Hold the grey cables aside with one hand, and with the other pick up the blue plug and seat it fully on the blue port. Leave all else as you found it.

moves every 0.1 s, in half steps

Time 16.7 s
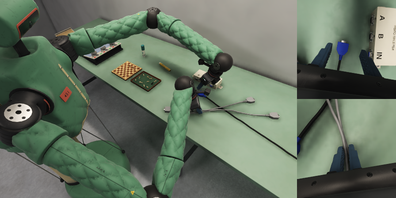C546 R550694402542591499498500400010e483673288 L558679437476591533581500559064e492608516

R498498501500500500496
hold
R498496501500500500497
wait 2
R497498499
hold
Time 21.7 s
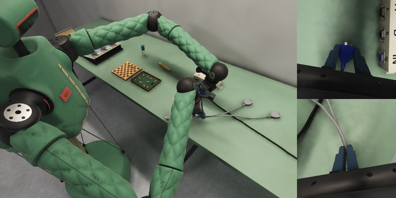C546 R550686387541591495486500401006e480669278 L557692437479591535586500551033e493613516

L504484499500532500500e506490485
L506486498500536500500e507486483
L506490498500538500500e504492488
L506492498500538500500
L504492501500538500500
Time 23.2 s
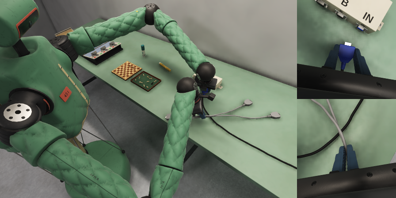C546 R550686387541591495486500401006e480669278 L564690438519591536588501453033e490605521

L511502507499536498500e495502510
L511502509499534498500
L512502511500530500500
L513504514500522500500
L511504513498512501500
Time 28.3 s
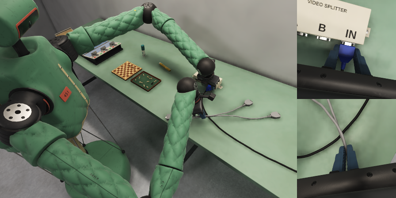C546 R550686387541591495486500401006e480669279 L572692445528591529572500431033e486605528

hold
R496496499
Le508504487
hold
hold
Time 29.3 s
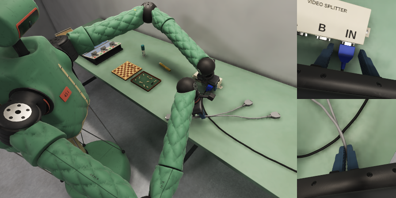C546 R550686387541591495486500401006e480669278 L572691445528592529572500431058e486604528

R498502530499500498500 L492464494
R496506550e522496541 L485442492500504500500
R496508563499498498500e533474542 L473424494500508500500
R496510558e530476538 L458420506496520499500
R496512546 L446432520494530500500
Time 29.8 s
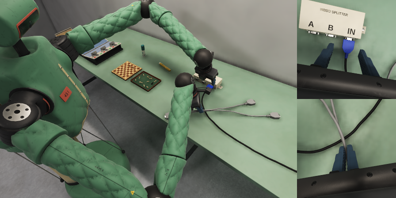C546 R550689399542590494487500401006e486666287 L567677444530592525567499426058e482597533

R496516533 L444444527492532501500
R497516522500500500536 L450458526494530500500
R498512511 L461468517496524499500e467498541
L475480508496514499500e482498521
L488488502498506501500
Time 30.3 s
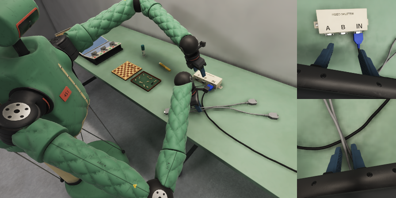C546 R550692405542591494487500401033e487667291 L556667450535593513548494412058e470594548

R499496496
R493486498
R487472500
R477454499
R468440492e510460486 L497496499
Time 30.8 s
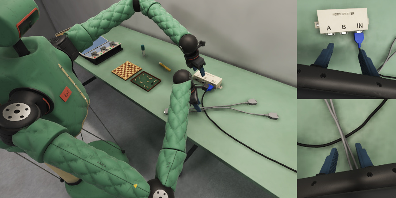C546 R548688405542591494487500401042e488666291 L555667450535593512547494412058e469594549

R457436472e507440464
R451438455e497444448
R452446451e493442443
R460456457e492448452
R470468468e492466465
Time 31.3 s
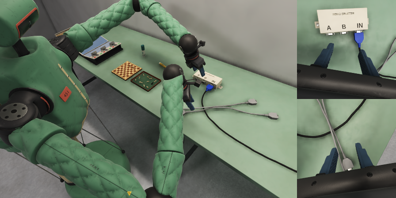C546 R537673395543590495487500401042e487650278 L555667450535593513547494412058e469593549

R480480477e493488479
R489488487500500500500
L497496499
hold
hold
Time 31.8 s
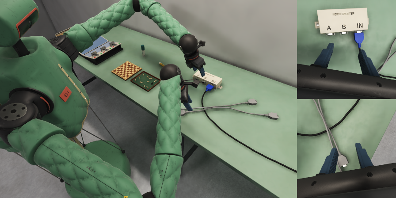C546 R534671392542590494487500401042e486648275 L555667450535593512547494412058e469594549

hold
hold
hold
hold
hold
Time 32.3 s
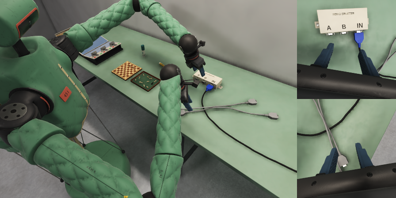C546 R534671392542590494487500401042e486648275 L555667450535593512547494412058e469594549

hold
hold
hold
hold
hold
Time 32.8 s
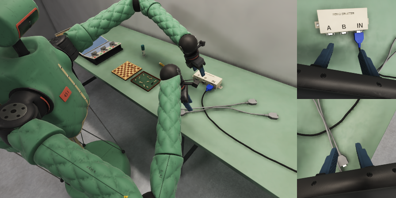C546 R534671392542590494487500401042e486648275 L555667450535593512547494412058e469594549

done
